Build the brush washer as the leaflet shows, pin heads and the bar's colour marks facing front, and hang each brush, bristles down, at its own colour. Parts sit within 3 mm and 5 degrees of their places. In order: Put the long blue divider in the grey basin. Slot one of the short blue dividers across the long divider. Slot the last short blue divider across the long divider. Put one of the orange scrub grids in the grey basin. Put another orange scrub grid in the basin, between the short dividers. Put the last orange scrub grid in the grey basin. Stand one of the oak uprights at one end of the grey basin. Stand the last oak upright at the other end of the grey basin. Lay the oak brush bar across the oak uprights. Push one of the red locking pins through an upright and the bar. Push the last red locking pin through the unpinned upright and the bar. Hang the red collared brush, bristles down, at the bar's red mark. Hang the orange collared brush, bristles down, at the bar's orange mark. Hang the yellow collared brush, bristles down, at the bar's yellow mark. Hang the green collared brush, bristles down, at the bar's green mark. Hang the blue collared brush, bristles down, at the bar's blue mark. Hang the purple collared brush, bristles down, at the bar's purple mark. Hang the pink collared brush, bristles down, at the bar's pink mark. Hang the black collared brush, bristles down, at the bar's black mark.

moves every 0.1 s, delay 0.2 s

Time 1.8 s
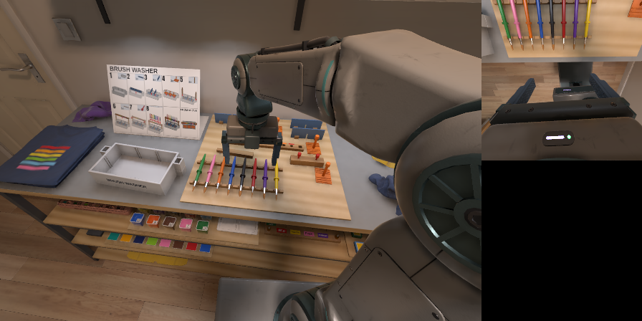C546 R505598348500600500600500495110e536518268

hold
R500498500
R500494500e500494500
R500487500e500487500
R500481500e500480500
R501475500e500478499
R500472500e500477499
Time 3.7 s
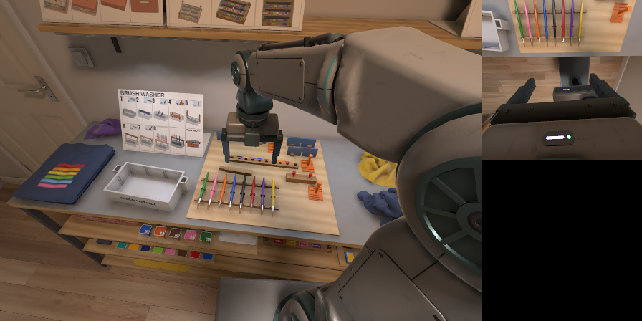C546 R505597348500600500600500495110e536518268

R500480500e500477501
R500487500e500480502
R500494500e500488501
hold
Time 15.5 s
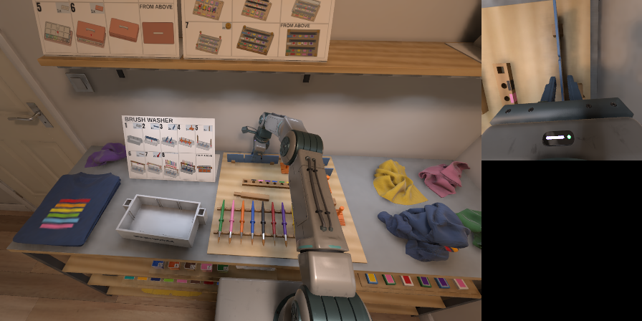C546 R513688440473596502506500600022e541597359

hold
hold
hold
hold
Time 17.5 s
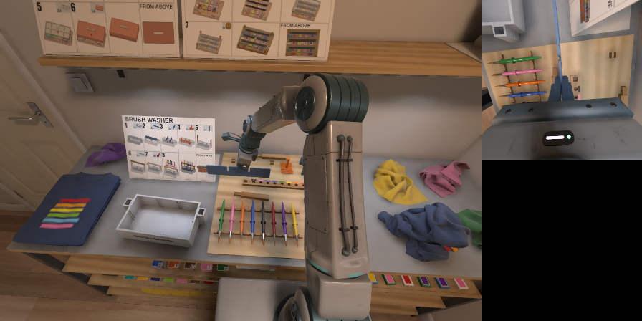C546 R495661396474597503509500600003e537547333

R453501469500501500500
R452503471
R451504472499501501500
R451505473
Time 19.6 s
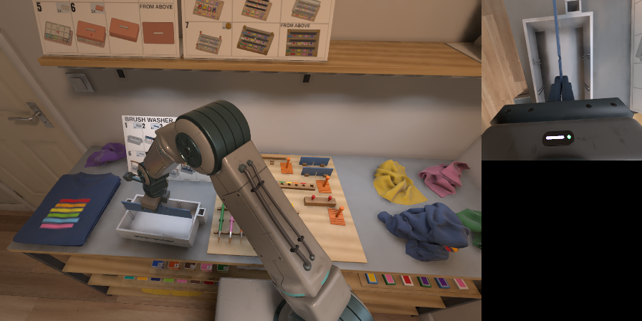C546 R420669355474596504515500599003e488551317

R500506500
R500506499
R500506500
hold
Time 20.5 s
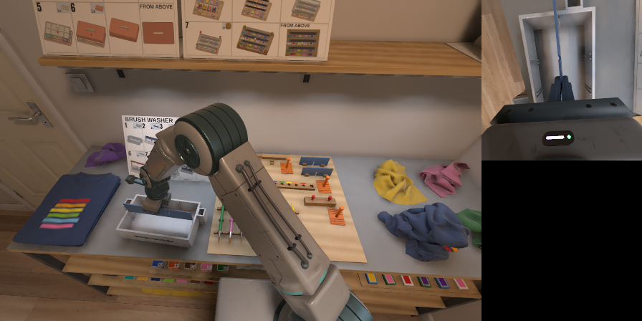C546 R420673355474596504515500599003e487553318

R500515500
R500521499
R500520500
R501520500
R501519500
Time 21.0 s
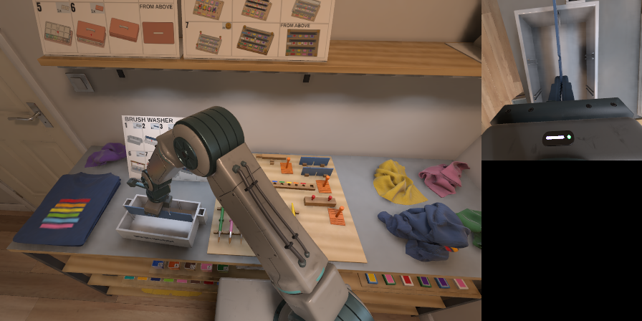C546 R420678355474596504515500599003e485556320

R500517500
R500514500
R500508500
hold
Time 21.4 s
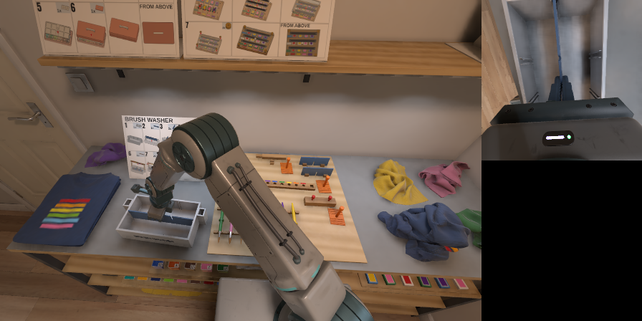C546 R420686355474596504515500599003e483561323

hold
R500500500499500500515
hold
R500501500500500500500
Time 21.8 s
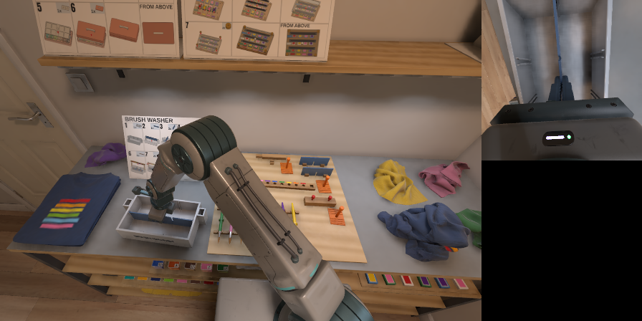C546 R420688355474596504515500599003e482562323

hold
hold
hold
hold
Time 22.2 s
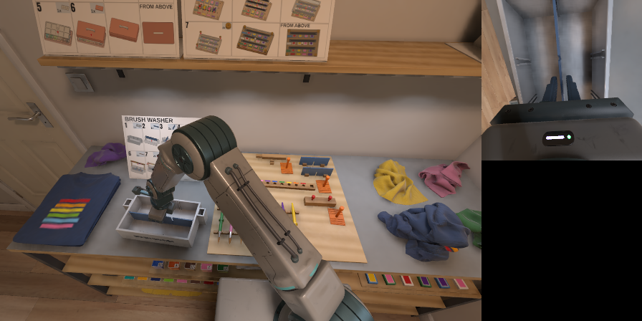C546 R420688355474596503515501599018e482563323

R501484500
R505469502
R521464508500500499500
R539474515500499498500
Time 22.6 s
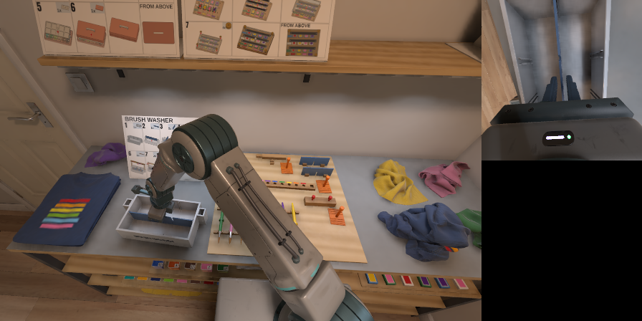C546 R420684355474596503515500599018e483562323

R551483520499499498500
R555488521499499497500
R557491522
R556492522500499497500
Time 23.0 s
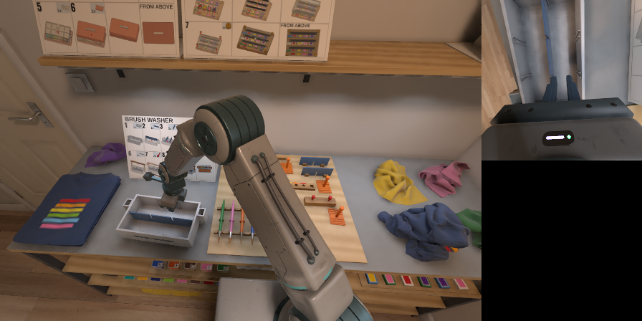C546 R436674361476597503514500599018e494552323

R556492522500499497500
R556492522500499497500
R556493521499500497500e529492504
R557494522499500497500
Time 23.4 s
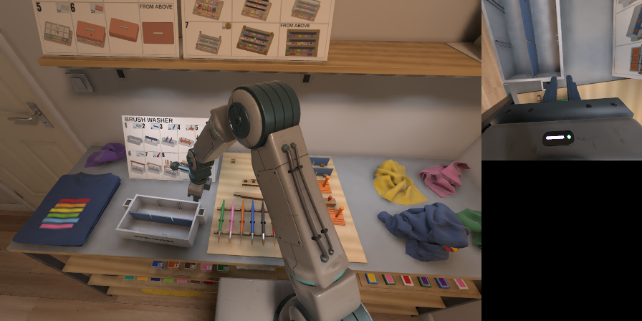C546 R458671370479598503512500599018e508547326

R556495522500499497500
R557496522500499497500
R557496522500499497500
R557497522500499497500
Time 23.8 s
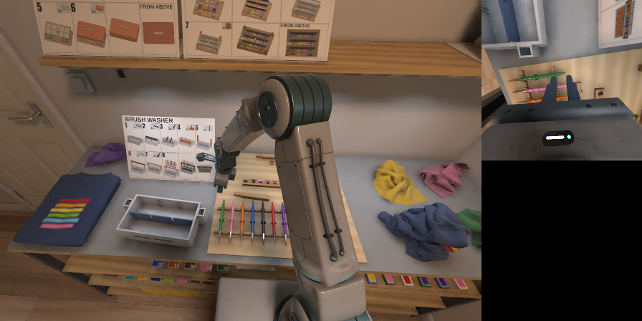C546 R480669379483599502512500599018e520545328

R556498522500499497500
R556499522
R556500522499500497500
R557500522499499497500
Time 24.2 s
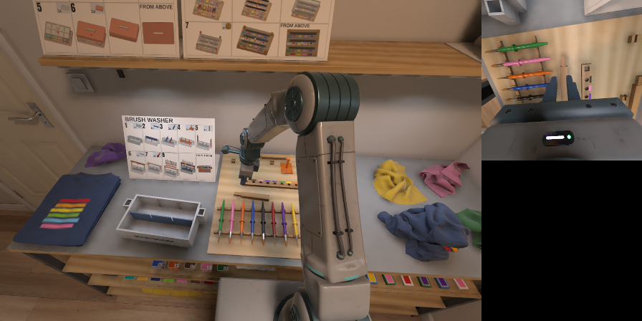C546 R500667387486599502510499599018e532545331

R556500522500499497500
R557501522500499497503
R557502522500500497500
R557502523500499497500
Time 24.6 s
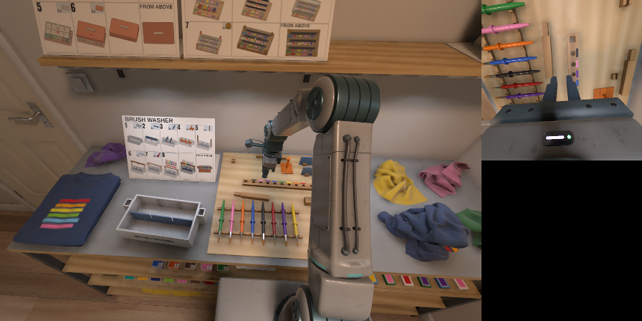C546 R525667397490600501509500600018e542547333

R556502522500499497500e520514509
R556502521e519516509
R556502522500500497500e521518510
R556502522500500497500e523521510
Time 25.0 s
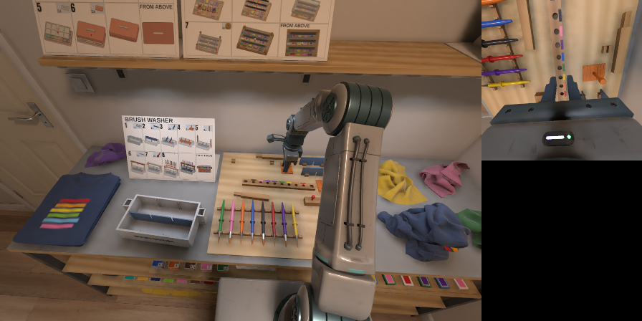C546 R548668406494600501508500600021e552553337

R556503522500499497500e523523511
R554504521500499497500
R545503518
R532502512500500498500
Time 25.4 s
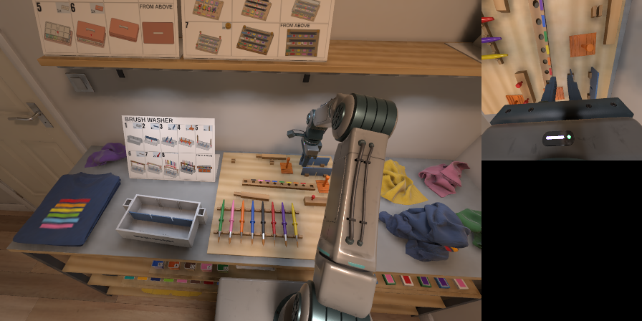C546 R571669415497600500507500600021e561561341

R516500506
hold
hold
hold
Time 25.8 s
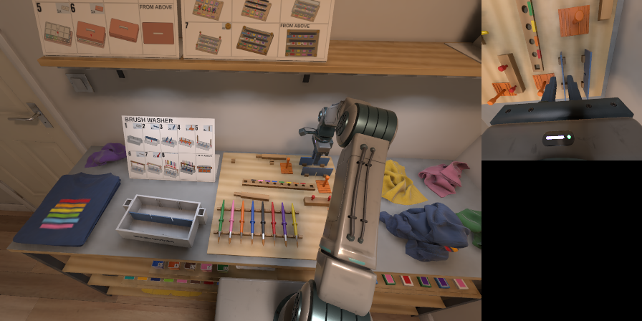C546 R582670419499600500507500600021e566568344

hold
R500511501
R500522501500499500500
R500527501
R501524501
R500521500
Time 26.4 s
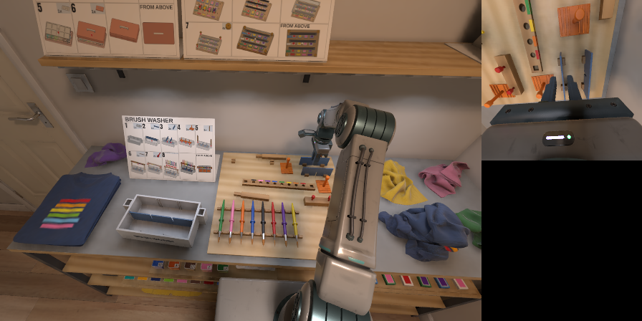C546 R582674419500600500507500600021e567571345

R500521499
R500519500
R500516500
R500509500
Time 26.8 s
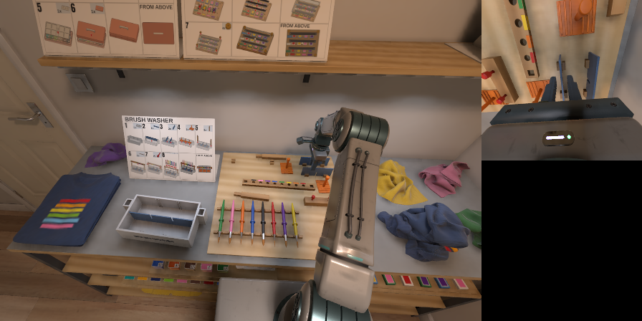C546 R582683419500600500506500600021e567576347

hold
hold
R500500500501500500479
hold
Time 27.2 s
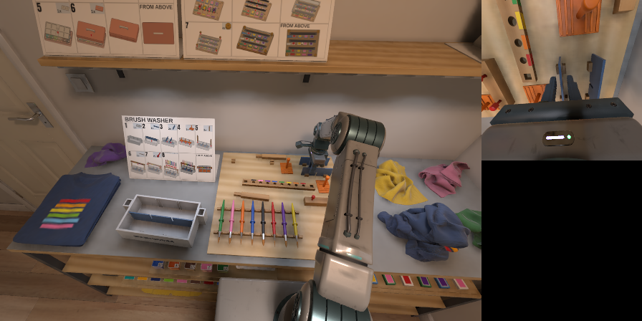C546 R582688419500600500506500600021e568579348

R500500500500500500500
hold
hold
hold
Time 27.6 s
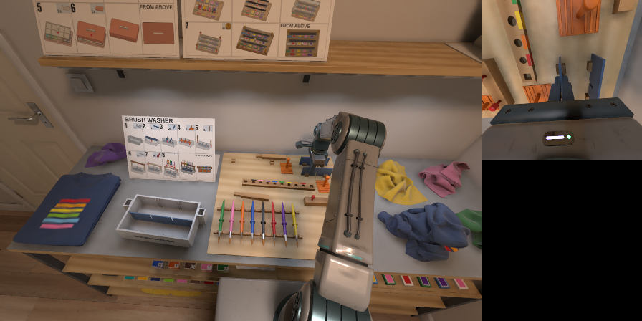C546 R582688419500600501506499600003e568578348

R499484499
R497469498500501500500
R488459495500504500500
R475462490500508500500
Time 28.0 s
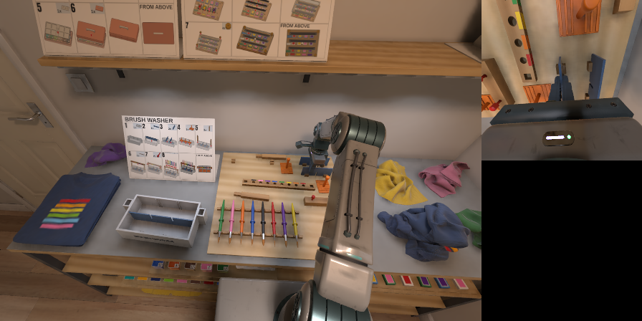C546 R582688419500600500506500600003e568577348

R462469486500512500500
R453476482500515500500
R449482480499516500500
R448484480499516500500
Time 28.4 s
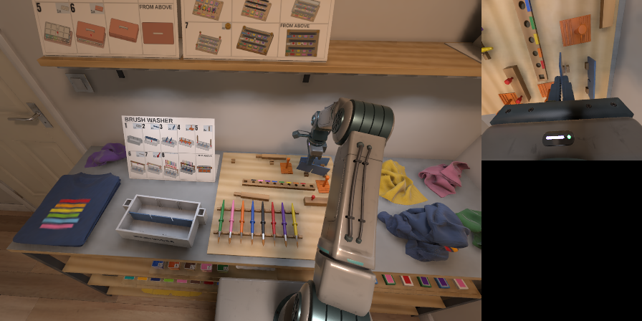C546 R575673417500600501514499599003e561564343

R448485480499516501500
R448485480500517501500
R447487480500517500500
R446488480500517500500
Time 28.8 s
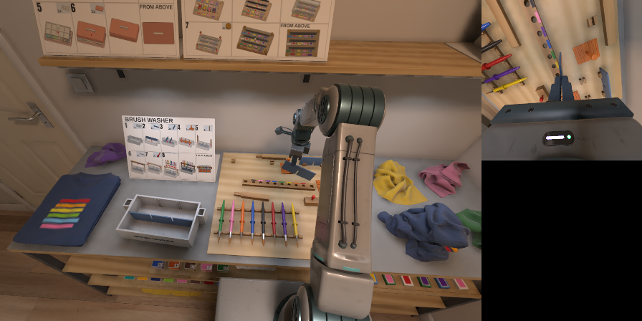C546 R555665409500600500535500594003e549553337

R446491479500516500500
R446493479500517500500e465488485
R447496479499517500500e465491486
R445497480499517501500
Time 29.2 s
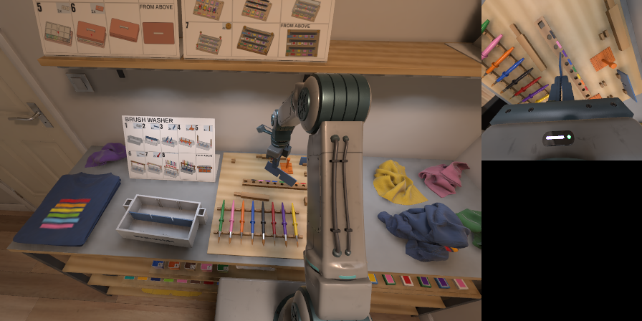C546 R531660400500600501558500581003e536545331

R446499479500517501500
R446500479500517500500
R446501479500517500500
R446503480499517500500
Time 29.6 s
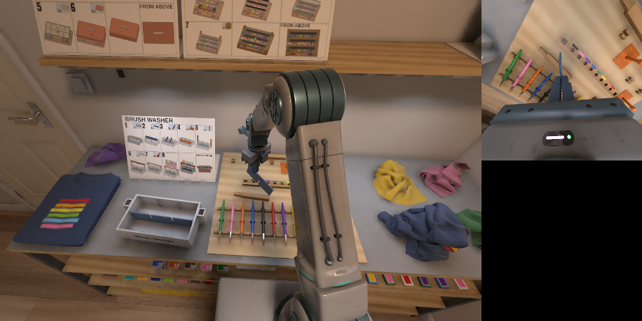C546 R512659392499600500574500567003e523542326

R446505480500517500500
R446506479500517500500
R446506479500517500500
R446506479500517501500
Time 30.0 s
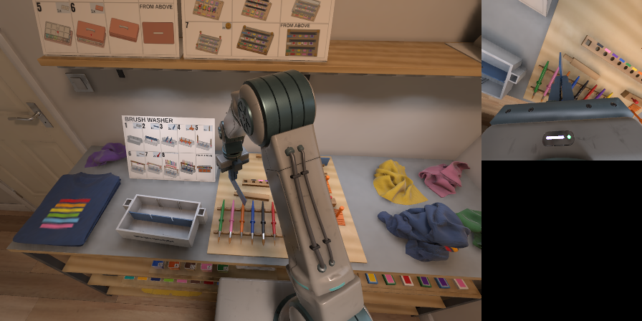C546 R488660383500600500589500545003e510542321

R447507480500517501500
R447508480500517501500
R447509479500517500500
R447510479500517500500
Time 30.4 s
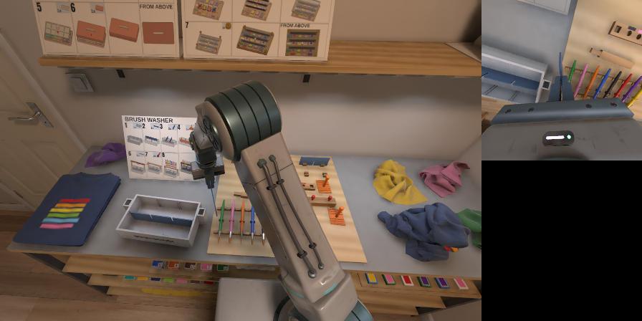C546 R469662375499600500597501526003e498544317

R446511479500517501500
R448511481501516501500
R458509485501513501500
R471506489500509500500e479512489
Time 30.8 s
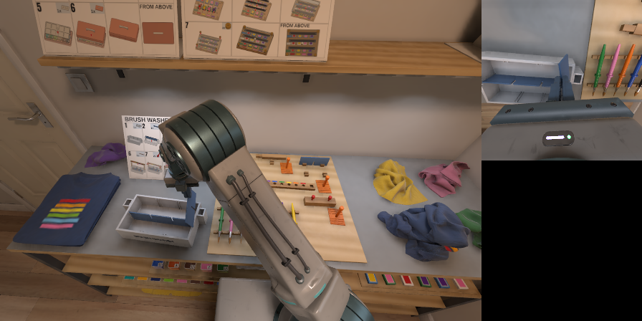C546 R445666366500600500600500500003e484550312

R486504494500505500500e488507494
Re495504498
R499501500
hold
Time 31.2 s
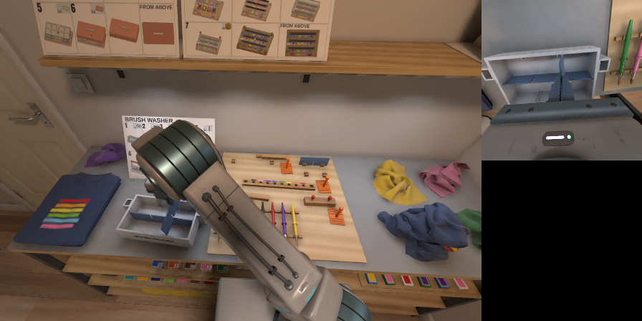C546 R432669361500600500599500486003e476555308

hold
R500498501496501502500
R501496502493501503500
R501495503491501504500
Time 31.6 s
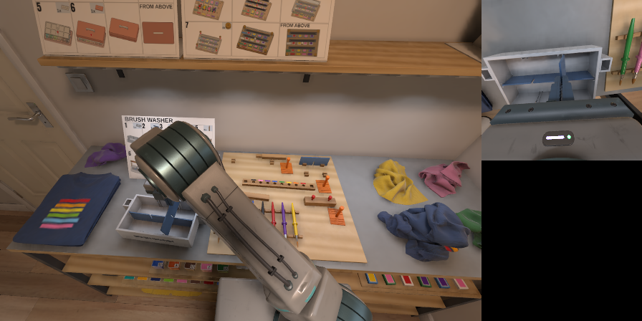C546 R432669361500600500599500486003e476555308

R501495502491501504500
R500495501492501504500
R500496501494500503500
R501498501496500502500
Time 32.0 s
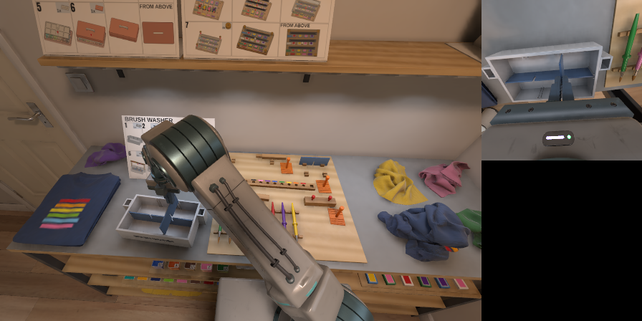C546 R432667362495599490599503484003e479556313

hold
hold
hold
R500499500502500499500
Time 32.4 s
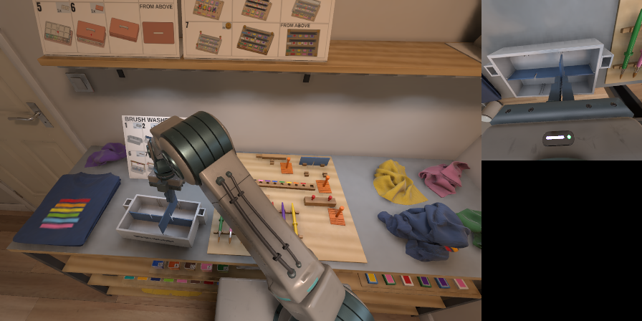C546 R433666362492598484599505484003e481556316

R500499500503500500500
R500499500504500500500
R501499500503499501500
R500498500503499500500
